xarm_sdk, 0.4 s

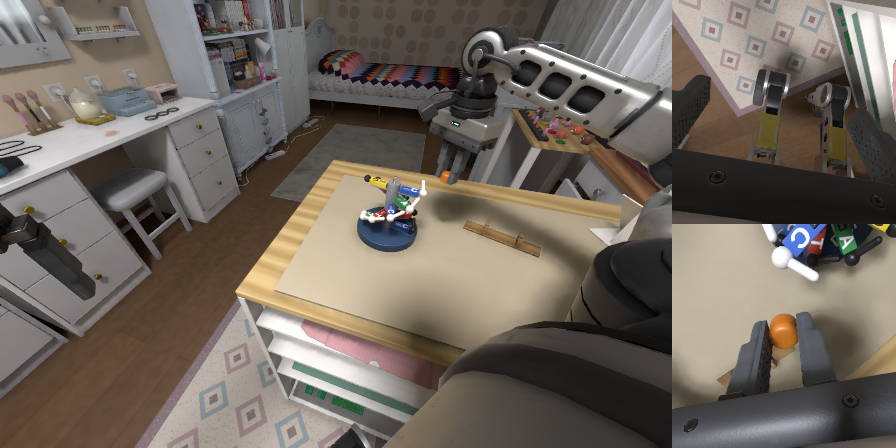R 351 -492 182, 0 0 -100, 99 -11 0, 21. L 377 142 228, 0 0 -100, 0 -100 0, 110. Base. Head -34 41. Camera 109 -48 442, 62 -43 -66, -57 -82 0
right.set_servo_cartesian([350.7, -492.0, 181.6, 179.8, -0.2, 83.7])
right.set_gripper_position(162)
left.set_servo_cartesian([377.5, 141.7, 228.5, -180.0, -0.1, 0.0])
left.set_gripper_position(850)
base.move(0.0, 0.0, 0.0)
head.move(-34.5, 41.3)

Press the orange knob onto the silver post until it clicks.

right.set_servo_cartesian([413.3, -435.5, 200.9, 179.7, 0.0, 86.5])
right.set_gripper_position(77)
left.set_servo_cartesian([377.7, 141.8, 228.4, -180.0, 0.0, 0.0])
base.move(0.0, 0.1, 0.0)
head.move(-34.4, 41.3)
